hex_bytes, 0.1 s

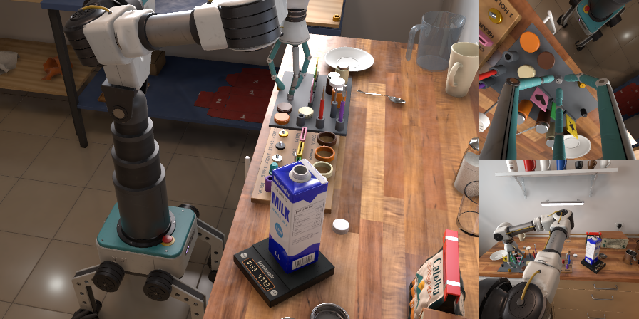R 136 813 1302, 0 100 -1, -13 1 99, 27, tips 0 -19 199, 17 10 199, -17 10 199. Base. Camera 1770, 0 63 77, 100 0 0

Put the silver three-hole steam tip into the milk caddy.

800800800800800800D8F800800800800800800800800800800800800
